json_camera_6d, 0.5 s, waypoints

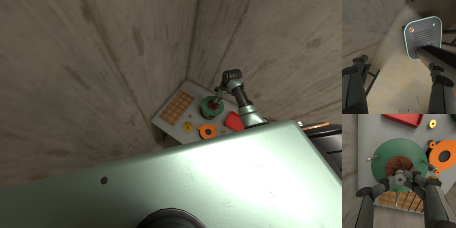R 315 -93 806, -1 43 90, -30 86 -42, 17, tips 0 -17 145, 12 17 146, -12 17 146. L -272 450 686, 0 44 90, 100 4 -2, 126, tips 0 75 146, 12 -74 147, -12 -74 147. Base. Camera 867, 0 -44 -90
{"right": {"position": [0.315, -0.093, 0.806], "rotation": [0.954, 0.273, -0.125, -0.300, 0.858, -0.416], "gripper": 0.017, "thumb": [0.000, -0.017, 0.145], "index": [0.012, 0.017, 0.146], "middle": [-0.012, 0.017, 0.146]}, "left": {"position": [-0.272, 0.450, 0.686], "rotation": [0.040, -0.899, 0.436, 0.999, 0.036, -0.016], "gripper": 0.126, "thumb": [0.000, 0.075, 0.146], "index": [0.012, -0.074, 0.147], "middle": [-0.012, -0.074, 0.147]}, "base": [0.000, 0.000, 0.000]}

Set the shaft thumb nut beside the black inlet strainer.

{"right": {"position": [0.314, -0.094, 0.804], "rotation": [1.000, 0.005, 0.005, -0.003, 0.899, -0.438], "gripper": 0.002, "thumb": [0.000, -0.002, 0.139], "index": [0.012, 0.006, 0.142], "middle": [-0.012, 0.005, 0.141]}, "left": {"position": [-0.272, 0.450, 0.686], "rotation": [0.029, -0.899, 0.436, 1.000, 0.027, -0.011], "gripper": 0.126, "thumb": [0.000, 0.075, 0.145], "index": [0.012, -0.074, 0.147], "middle": [-0.012, -0.074, 0.147]}, "base": [0.000, 0.000, 0.000]}
